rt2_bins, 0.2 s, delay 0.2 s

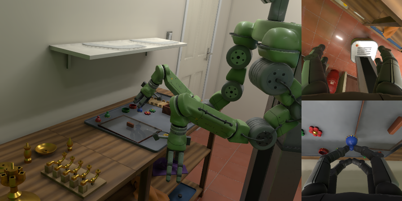R 548 -379 105, 46 -20 -86, 41 91 0, 8, tips 18 -12 146, 18 12 146, -18 6 144, -18 -6 144. L 363 217 86, 0 0 -100, 0 -100 0, 126, tips 18 74 147, 18 -74 147, -18 -74 147, -18 74 147. Base. Camera 470 1127 657, 1 -95 -33, -99 -4 11

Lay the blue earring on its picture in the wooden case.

0 105 97 128 128 129 136 255 128 128 128 128 128 128 128 128 128 128 128 128 128 128 128 128 128 128 0 128 128 128 128 128 128 128 128 128 128 128 128 128 128 128
